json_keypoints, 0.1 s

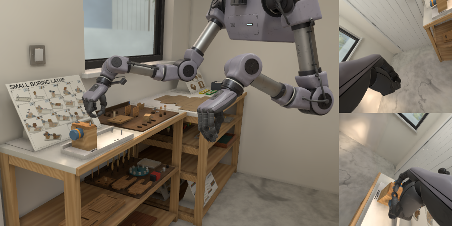R 617 -179 147, -1 0 -100, 82 58 -1, 6, tips 16 31 108, 22 59 109, 5 45 65, -12 42 57, -28 40 52. L 345 322 213, -3 17 -99, -100 5 4, 0, tips 15 -41 124, 21 -51 125, 5 -50 125, -11 -51 122, -29 -52 109. Base. Camera 743 1069 493, -33 -91 -25, -94 33 4
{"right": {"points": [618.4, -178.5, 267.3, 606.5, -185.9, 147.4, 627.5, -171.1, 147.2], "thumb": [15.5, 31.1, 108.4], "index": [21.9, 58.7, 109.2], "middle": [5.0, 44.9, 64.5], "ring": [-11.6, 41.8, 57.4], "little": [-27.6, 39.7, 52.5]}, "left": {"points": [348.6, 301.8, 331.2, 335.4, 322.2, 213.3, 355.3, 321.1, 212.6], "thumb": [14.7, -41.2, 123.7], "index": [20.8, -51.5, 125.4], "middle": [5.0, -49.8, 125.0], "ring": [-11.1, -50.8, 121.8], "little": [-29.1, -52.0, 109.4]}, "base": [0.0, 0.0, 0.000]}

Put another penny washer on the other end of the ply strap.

{"right": {"points": [639.9, -158.1, 265.3, 631.2, -165.1, 145.4, 646.0, -151.6, 145.2], "thumb": [16.5, 35.0, 106.9], "index": [21.9, 54.7, 107.1], "middle": [5.0, 45.0, 64.5], "ring": [-11.5, 41.1, 58.2], "little": [-27.4, 39.8, 52.5]}, "left": {"points": [348.6, 302.1, 331.3, 335.3, 322.2, 213.3, 355.2, 321.1, 212.6], "thumb": [15.2, -44.5, 122.2], "index": [20.8, -48.7, 124.5], "middle": [5.0, -49.0, 124.6], "ring": [-11.4, -50.7, 121.8], "little": [-29.1, -51.9, 109.4]}, "base": [0.0, -0.2, 0.000]}
